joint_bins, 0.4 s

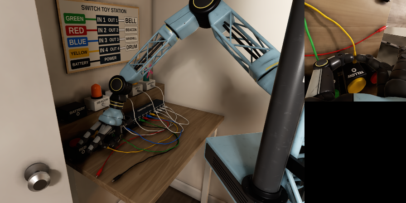R joints -18 50 42 105 -14 33 -75, 418 569 35, -27 28 -92, -64 66 39, 3, tips 0 -16 159, 30 121 160, 0 11 161, -30 123 158. Torso joints 438. Base. Camera -346 504 528, 92 -17 -35, -18 -98 0

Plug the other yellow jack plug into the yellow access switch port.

128 128 128 127 128 129 128 0 128 128 128 128 129 127 128 128 128 128 128 128 128 128 128 128
